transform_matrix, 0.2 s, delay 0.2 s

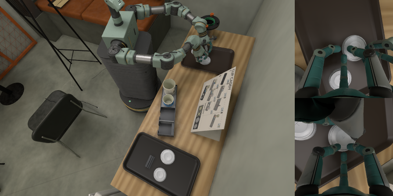R 653 28 48, 39 13 -91, 49 -87 9, 19, tips 0 -18 147, 16 9 146, -15 9 146. L 689 98 49, 38 -34 -86, 8 -92 39, 20, tips 0 18 147, 15 -9 147, -16 -9 146. Base. Camera 554 -890 1130, -23 40 -89, 96 22 -15
right matrix: 0.778 0.489 0.395 0.653 0.482 -0.867 0.125 0.028 0.404 0.093 -0.910 0.048; gripper: 0.019; thumb: 0.000 -0.018 0.147; index: 0.016 0.009 0.146; middle: -0.015 0.009 0.146
left matrix: 0.922 0.076 0.381 0.689 0.215 -0.916 -0.338 0.098 0.323 0.393 -0.861 0.049; gripper: 0.020; thumb: 0.000 0.018 0.147; index: 0.015 -0.009 0.147; middle: -0.016 -0.009 0.146
base: 0.000 0.000 0.000

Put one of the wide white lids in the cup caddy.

right matrix: 0.888 0.354 0.294 0.687 0.258 -0.913 0.317 0.005 0.381 -0.205 -0.902 0.048; gripper: 0.020; thumb: 0.000 -0.018 0.146; middle: -0.015 0.009 0.147
left matrix: 0.913 0.072 0.401 0.690 0.219 -0.917 -0.333 0.099 0.344 0.392 -0.854 0.048; thumb: 0.000 0.018 0.146; index: 0.015 -0.009 0.146
